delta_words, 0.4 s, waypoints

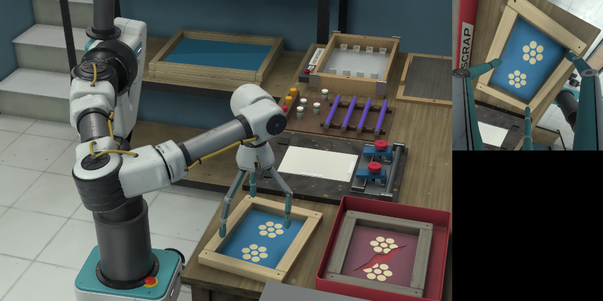R 43 1028 1386, 3 100 -1, -90 3 43, 165, tips 0 -71 199, 84 49 199, -85 49 199. Camera 1096, -2 52 85, 100 3 0

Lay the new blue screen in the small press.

R down 14t500500500i500500500m500500500
